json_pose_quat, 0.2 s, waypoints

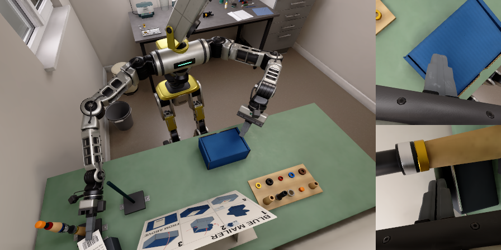R 654 -602 107, 94 -28 -22, -24 -4 -97, 0. L 538 96 179, 25 -43 -87, -87 -49 0, 0. Base. Camera 833 -267 828, -55 20 -81, 39 92 -3
{"right": {"position": [0.654, -0.602, 0.107], "rotation": [0.348, -0.499, 0.601, -0.519], "gripper": 0.000}, "left": {"position": [0.538, 0.096, 0.179], "rotation": [0.131, 0.835, -0.485, 0.223], "gripper": 0.000}, "base": [0.000, 0.000, 0.000]}

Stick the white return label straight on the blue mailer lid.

{"right": {"position": [0.644, -0.599, 0.134], "rotation": [0.348, -0.500, 0.600, -0.518]}}
